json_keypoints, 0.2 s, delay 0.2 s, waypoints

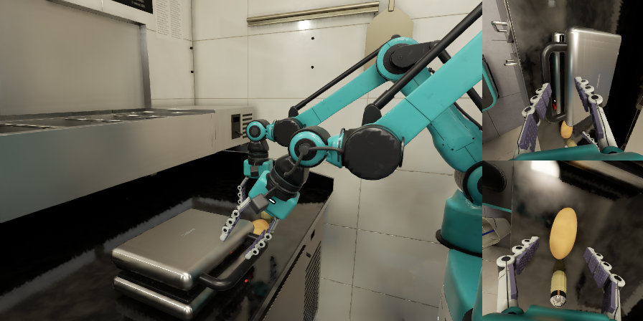R 616 -152 90, 1 1 -100, 100 4 1, 92. L 515 180 150, 55 0 -83, 82 18 54, 51. Camera 252 703 450, 43 -88 -21, -90 -44 -1
{"right": {"points": [615.0, -153.1, 209.9, 559.8, -154.5, 89.6, 671.6, -149.9, 90.2]}, "left": {"points": [448.7, 180.0, 250.0, 544.0, 186.0, 169.2, 486.1, 173.5, 130.9]}}

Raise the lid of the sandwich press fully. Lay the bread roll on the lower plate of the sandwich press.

{"right": {"points": [615.5, -153.9, 210.1, 560.0, -155.1, 89.7, 672.3, -151.3, 90.4]}, "left": {"points": [406.6, 184.1, 215.8, 508.4, 179.3, 143.2, 453.0, 181.6, 99.7]}}
